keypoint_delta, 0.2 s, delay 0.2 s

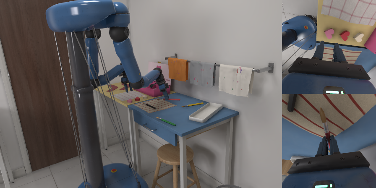R 169 575 1762, 30 95 -5, 17 0 99, 13. L -140 529 1899, 8 100 4, 85 -9 52, 33. Base. Camera 1431, -2 29 96, 100 7 0

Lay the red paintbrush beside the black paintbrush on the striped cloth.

R466500509483503493495502480 B500500500
